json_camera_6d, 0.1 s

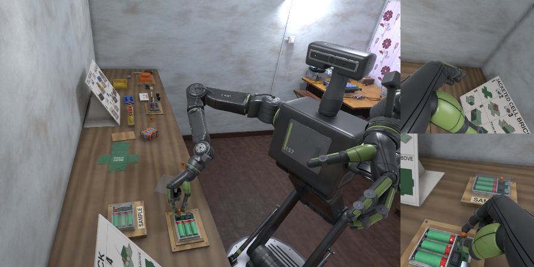R -74 263 908, 5 99 -11, -97 3 -23, 1, tips 15 35 124, 16 58 126, 6 44 69, -9 41 61, -21 40 55. L 223 90 441, -91 42 9, -20 -59 78, 96, tips 15 12 123, 21 -106 124, 4 -106 125, -13 -107 122, -28 -104 102. Base. Camera 755, 8 -86 -51
{"right": {"position": [-0.074, 0.263, 0.908], "rotation": [0.224, -0.119, -0.967, -0.973, 0.026, -0.228], "gripper": 0.001, "thumb": [0.015, 0.035, 0.124], "index": [0.016, 0.058, 0.126], "middle": [0.006, 0.044, 0.069], "ring": [-0.009, 0.041, 0.061], "little": [-0.021, 0.040, 0.055]}, "left": {"position": [0.223, 0.090, 0.441], "rotation": [-0.375, -0.688, -0.621, -0.200, -0.594, 0.779], "gripper": 0.096, "thumb": [0.015, 0.012, 0.123], "index": [0.021, -0.106, 0.124], "middle": [0.004, -0.106, 0.125], "ring": [-0.013, -0.107, 0.122], "little": [-0.028, -0.104, 0.102]}, "base": [0.000, 0.000, 0.000]}

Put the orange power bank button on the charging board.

{"right": {"position": [-0.072, 0.271, 0.902], "rotation": [0.257, -0.120, -0.959, -0.963, 0.049, -0.264], "gripper": 0.000, "thumb": [0.015, 0.039, 0.123], "index": [0.016, 0.055, 0.125], "middle": [0.006, 0.044, 0.069], "ring": [-0.010, 0.041, 0.061], "little": [-0.021, 0.040, 0.055]}, "left": {"position": [0.224, 0.089, 0.441], "rotation": [-0.374, -0.690, -0.620, -0.199, -0.594, 0.780], "gripper": 0.096, "thumb": [0.015, 0.012, 0.123], "index": [0.021, -0.106, 0.124], "middle": [0.004, -0.106, 0.125], "ring": [-0.013, -0.107, 0.122], "little": [-0.028, -0.104, 0.102]}, "base": [0.000, 0.000, 0.000]}
